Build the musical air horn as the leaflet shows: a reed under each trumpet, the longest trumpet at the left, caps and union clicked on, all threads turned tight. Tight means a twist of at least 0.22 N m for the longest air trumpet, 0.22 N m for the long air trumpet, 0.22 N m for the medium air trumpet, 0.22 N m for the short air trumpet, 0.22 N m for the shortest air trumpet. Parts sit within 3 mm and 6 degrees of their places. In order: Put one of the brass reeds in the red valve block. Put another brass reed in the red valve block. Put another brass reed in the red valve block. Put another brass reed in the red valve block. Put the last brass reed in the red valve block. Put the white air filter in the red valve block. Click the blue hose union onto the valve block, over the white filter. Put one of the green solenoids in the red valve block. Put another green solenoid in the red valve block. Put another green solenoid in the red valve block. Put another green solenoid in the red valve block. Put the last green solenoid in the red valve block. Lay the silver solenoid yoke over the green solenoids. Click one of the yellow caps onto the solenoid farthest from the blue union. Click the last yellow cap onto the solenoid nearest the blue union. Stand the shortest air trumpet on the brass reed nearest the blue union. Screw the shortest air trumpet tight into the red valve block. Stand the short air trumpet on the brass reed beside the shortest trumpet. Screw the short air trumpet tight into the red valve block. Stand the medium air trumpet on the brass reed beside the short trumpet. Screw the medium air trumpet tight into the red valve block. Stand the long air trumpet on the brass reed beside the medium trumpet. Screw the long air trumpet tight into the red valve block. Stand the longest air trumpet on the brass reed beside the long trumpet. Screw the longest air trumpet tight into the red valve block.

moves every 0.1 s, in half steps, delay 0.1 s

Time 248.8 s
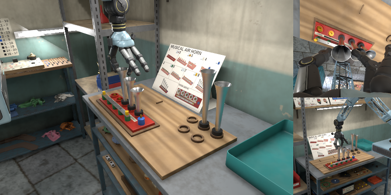C525 R472572493501600500587499452058t500458676i530625657m500540678r470625657e414417440

R502498500500396502500
R502498500500398502500
R498500502500398502500
R498500502502396500500
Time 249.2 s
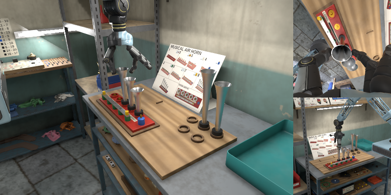C525 R472571493500600500599500517058t500458676i530625657m500540678r470625657e421415435

R500500502502396500500
R498498500500398502500
R498498500500398502500
R500500500500398502500e536500477
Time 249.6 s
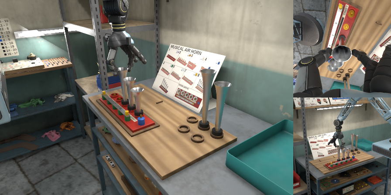C525 R471571493500600500550500587058t500458676i530625657m500540678r470625657e433414428

R500500500500398500500
R498500500500396500500
R498500498500396502500
R500500498500402502500
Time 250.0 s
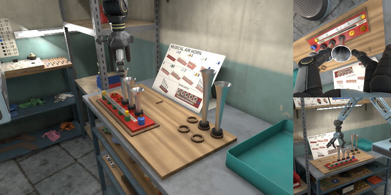C525 R471571493501600500484500599058t500458676i530625657m500540678r470625657e439415425

R500500498500412502500
R498500500500438500500
R498500500502472500500
hold
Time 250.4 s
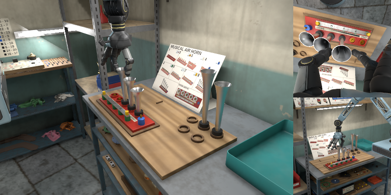C525 R471571493500600500434500575058t500458676i530625657m500540678r470625657e447416420

hold
hold
Rt500504500m500496500
R500500500498504500500t500505500m500495500
Rt500506500m500495500
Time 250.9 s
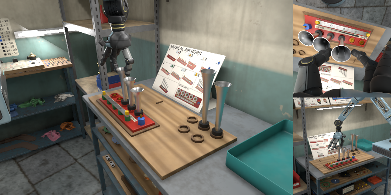C525 R471571493500600500435500576053t500460676i530625657m500537678r470625657e447416420

R500500500500504500500t500501500m500495500
Rm500495500
R500498500500502500500m500495500
R500500500500502500500t500502500m500499500
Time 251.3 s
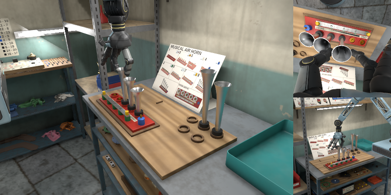C525 R471571493500600500437500577048t500461676i530625657m500532678r470625657e446416420

R500500500500506500500t500508498i500498501m500492497r500498502
R500498500500522500500t500513497i500495505m500484495r500494505
R500498500500542500500t500516496i500493506m500478493r500493506
R500498500500568500500i500492506r500492506
